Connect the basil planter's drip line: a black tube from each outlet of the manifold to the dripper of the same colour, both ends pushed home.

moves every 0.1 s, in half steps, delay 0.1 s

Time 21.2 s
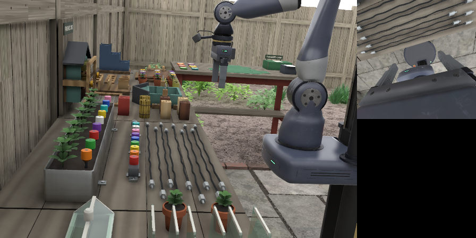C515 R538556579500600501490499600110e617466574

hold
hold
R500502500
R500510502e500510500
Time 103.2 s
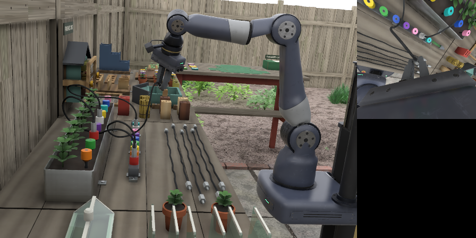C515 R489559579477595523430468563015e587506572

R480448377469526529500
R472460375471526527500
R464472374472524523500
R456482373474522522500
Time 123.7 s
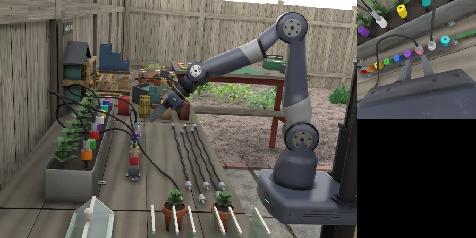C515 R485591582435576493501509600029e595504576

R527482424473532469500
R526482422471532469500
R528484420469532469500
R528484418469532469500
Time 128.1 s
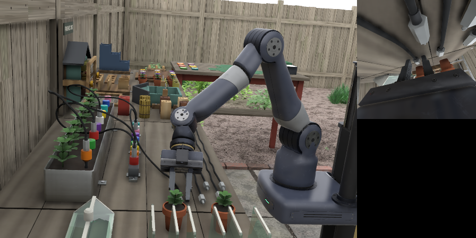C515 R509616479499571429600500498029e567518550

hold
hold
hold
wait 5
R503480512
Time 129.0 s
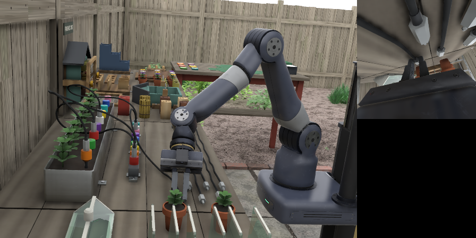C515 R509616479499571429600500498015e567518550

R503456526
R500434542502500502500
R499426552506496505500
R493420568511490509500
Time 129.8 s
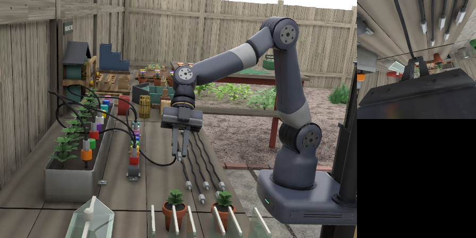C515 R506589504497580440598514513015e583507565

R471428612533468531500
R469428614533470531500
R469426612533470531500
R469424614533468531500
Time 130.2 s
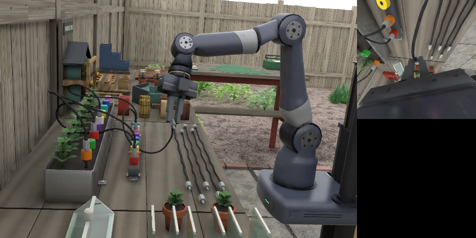C515 R500575525490590457589527537015e588506569

R467426613533468531500
R463430615531470531500
R459438615531472529500
R450448618531472529500
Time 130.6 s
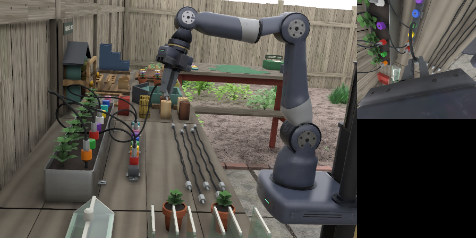C515 R493559550477594476570533563015e592504572

R444458621530472527500
R438470621526474525500
R432480620524476524500
R430488618522480522500
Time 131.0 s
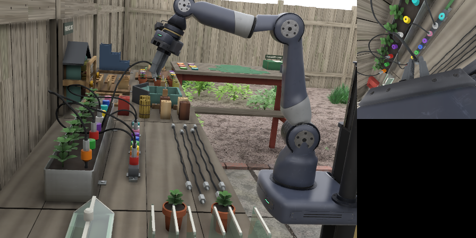C515 R481549576462592490549529582015e588505576

R428492618522480522500
R426494617522480522500
R426494617522480522500
R428492616522480522500
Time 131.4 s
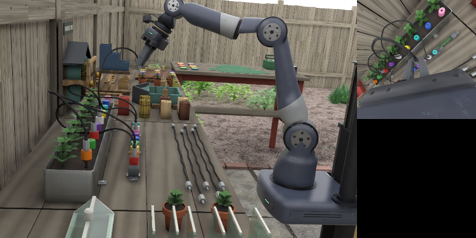C515 R466547602449586497531521593015e578509583

R428492616522480522500
R429494612520480522500
R429502608520482522500
R442528583517486516500
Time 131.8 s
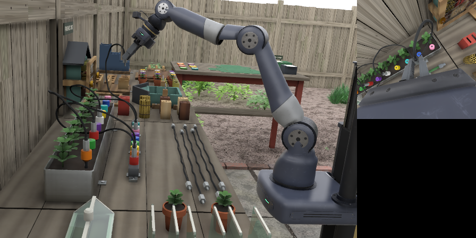C515 R449546631435576502511507599015e561522598

R453554554511490511500
R465568527
R477572508
R484572500
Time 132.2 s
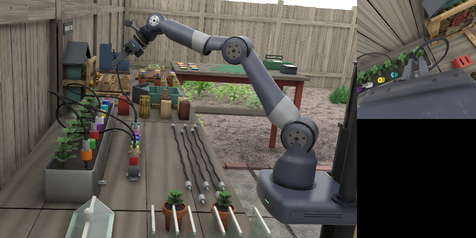C515 R440556642430571503505501600015e556528602

R484574498
R488560499
R492542499
R496520500
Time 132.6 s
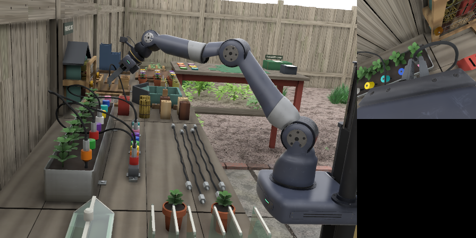C515 R436573642430571503505501600015e553530603

R498506500
hold
hold
hold
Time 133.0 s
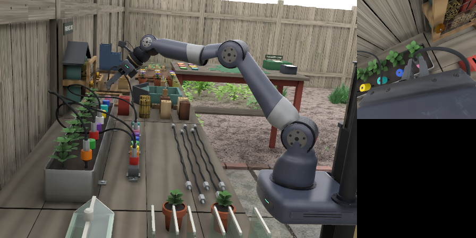C515 R435575642430571503505501600015e553531603

hold
hold
R504498496
hold
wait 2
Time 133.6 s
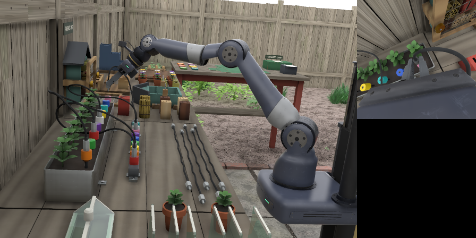C515 R435575641430571503505501600015e553530603

R502508502500500502500
R502518504
R502518504
R500514500
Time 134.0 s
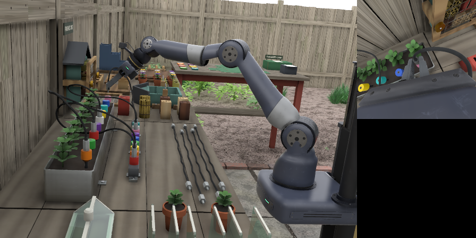C515 R435577642429571503505501600015e553531603

R502512498
R502510498
R502508500
R502510500
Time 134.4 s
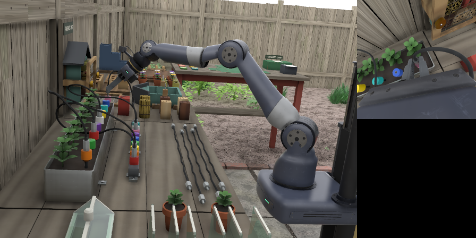C515 R435580642429571503505501600015e553531603

R502512498
R502514498498498498500
R500514498498500496500
hold
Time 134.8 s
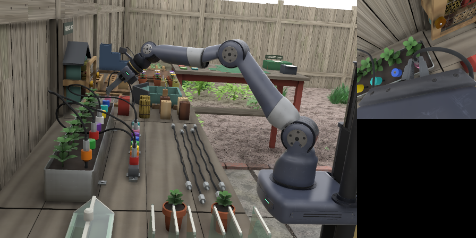C515 R435581642429570503505501600015e553531603

hold
R500520498498498496500
R500528498499498494500
R500534498499500492500
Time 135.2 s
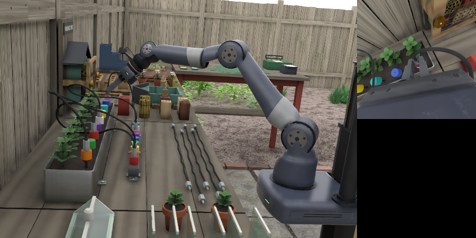C515 R435582642429571503505501600015e552532604

R500538498499500490500
R498546498499500488500
R498552498
R498560498497500486500
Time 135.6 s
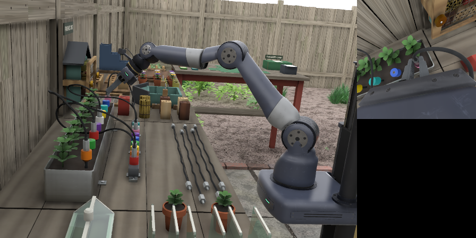C515 R435582642430572504505500600015e551532603

R498564498
R498558498497498486500
hold
R498546498497500490500
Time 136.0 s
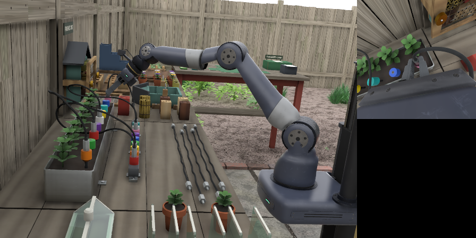C515 R435584642431572504505500600015e551533604

R500532498497500494500
R500518498496500496500
R502506498498500498500
R502500498498498500500
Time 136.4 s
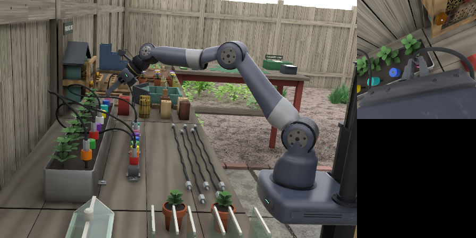C515 R435584642431572504505500600015e552532603

R502496498498498502500
R502494498
hold
hold
R502496500498500502514
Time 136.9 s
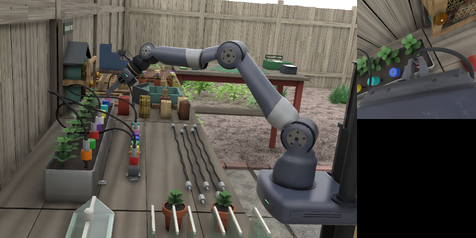C515 R435584642430572503505501600015e552532603

R502498502
R504500502500500502500
R506500501
R510496501
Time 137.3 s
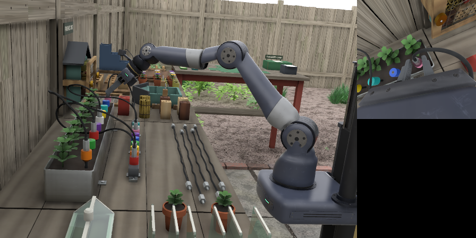C515 R435583642430571503505501600029e552532604

R514492501
R526486499
R542476498
R559458498
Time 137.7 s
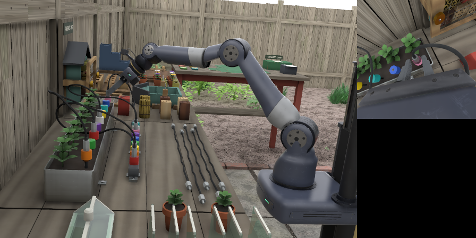C515 R438582642430571503505501600029e555529603

R569444497
R569422497
R567410496504496496500
R569430495515484485500
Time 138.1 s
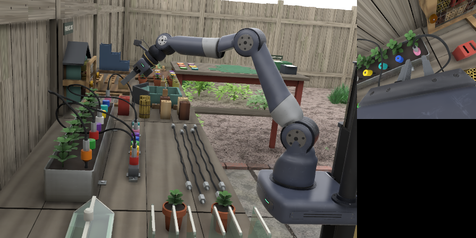C515 R451570642429571503505501600029e567518599

R569462493524474476500
R563490494529468471500
R555508495531468469500
R549518495533468469500
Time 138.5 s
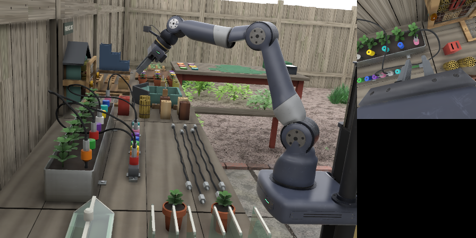C515 R467560641443582504483483597029e575513595

R547522495531468471500
R547522495531468471500
R547522497531468471500
R545526496531468471500
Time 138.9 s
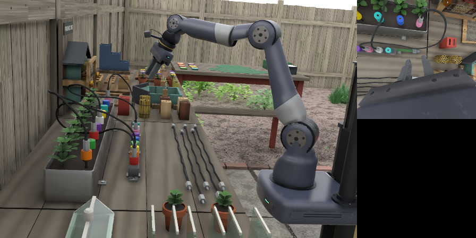C515 R477565639460591513455468583029e577511592

R545530496531468469500
R543532494531468469500
R541534494531468471500
R539538494531468471500
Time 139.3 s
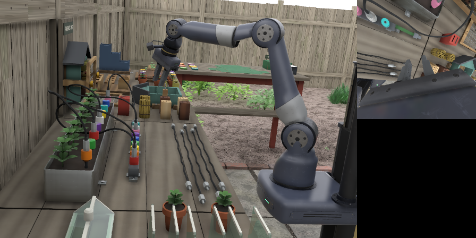C515 R486571639475593525432464564029e578510589

R537542492531468471500
R535546491531468471500
R535548491531468471500
R533548491531468471500
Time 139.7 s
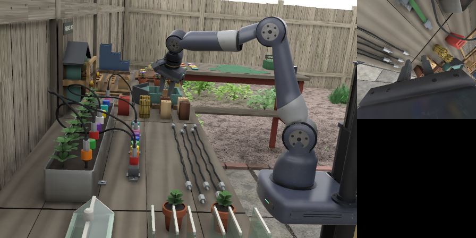C515 R494581636488589545410471532029e580508584

R531548491531470471500
R531550491531470471500
R529552493531470473500
R524556502524474478500
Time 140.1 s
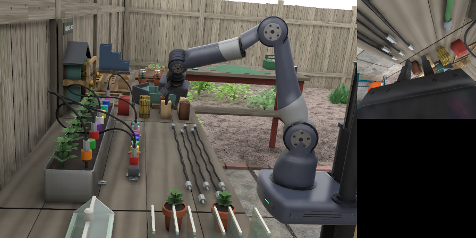C515 R500591634493579560401486507029e580509582

R517558512518482484500
R509548515511490491500
R503530510504496496500
R501514506
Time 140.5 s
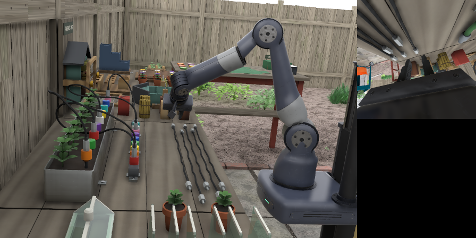C515 R504604636493571571400499491029e574511582

hold
hold
hold
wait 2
R500500502
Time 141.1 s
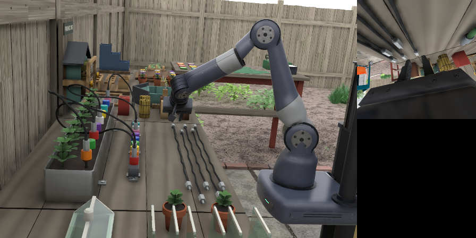C515 R504605636493571571400500491029e574511582

hold
hold
hold
R499508514
R497520530500498500500
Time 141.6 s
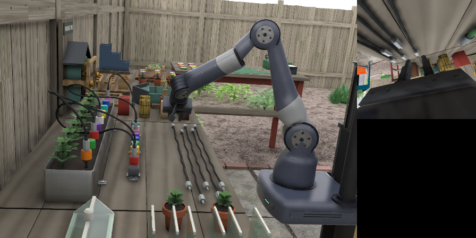C515 R504605637493571571400500491029e573511582

R496528540
R496530542500496500500
R496530536
R497528526
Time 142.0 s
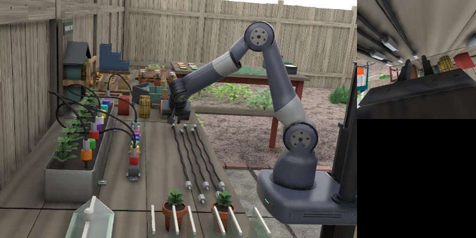C515 R503611645492571570401500489029e569514587

R499522514
R501516506
hold
R502502500
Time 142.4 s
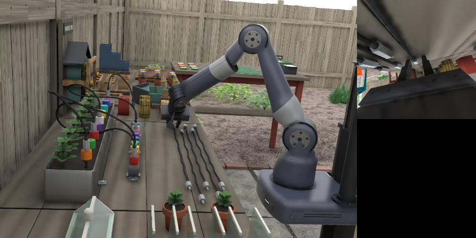C515 R502616648492571570401500489029e567516588

R502502500500498500471
hold
hold
hold
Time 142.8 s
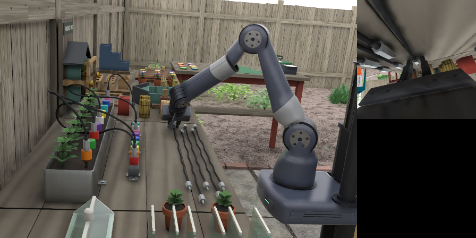C515 R503616648492571570401500488016e567516588

hold
hold
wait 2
R499478494
R499454486498502502500
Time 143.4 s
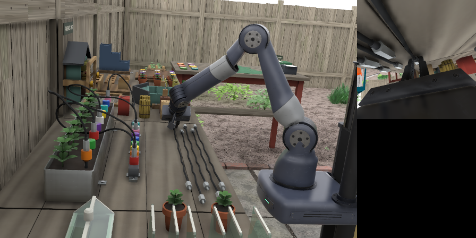C515 R502614648491571570401500488015e568515588

R499436474491508507500
R493432465483516512500
R490444463476522518500
R485460464472526523500
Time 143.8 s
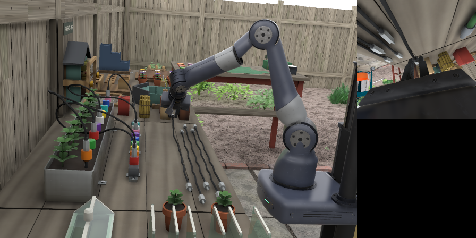C515 R501602642492576565400492497015e574511585

R481472466467528527500
R479478468465530527500
R479484468465530527500
R477486468465530527500
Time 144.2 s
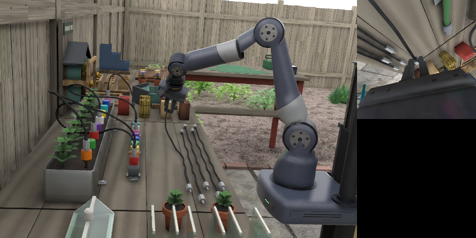C515 R496596634487589544407474527015e578509585

R475486467465530529500
R475488469465532529500
R475486469465532529500
R475486467465532529500
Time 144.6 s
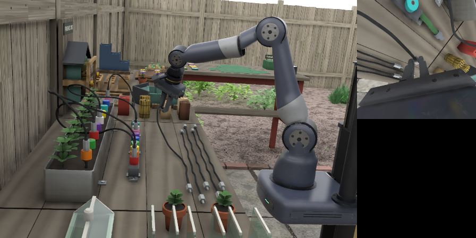C515 R491593628477594527422466552015e580509585

R475484469465532529500
R473484469463532529500
R473484469463530529500
R473482471465530529500
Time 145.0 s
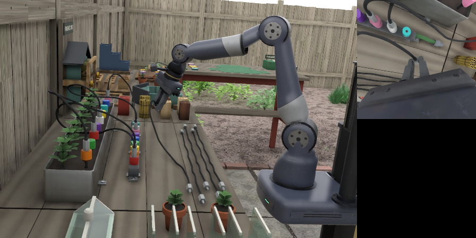C515 R485590621461592509445469578015e582508586

R473480471465532529500
R473484471465532527500
R470488473467530525500
R468494475469526525500
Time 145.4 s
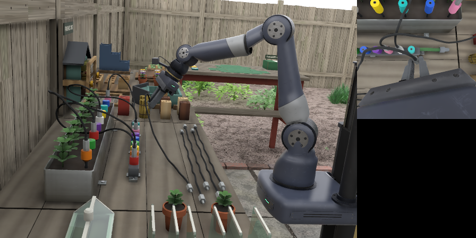C515 R478586614441581497475485596015e585507586

R460506478472524523500
R456520482476522520500
R461530486485514513500
R473530493
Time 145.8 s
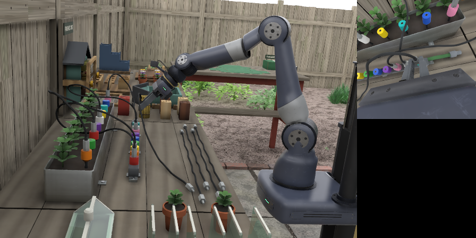C515 R470589610430571494491499600015e582508586

R484518498
R494506499
hold
hold
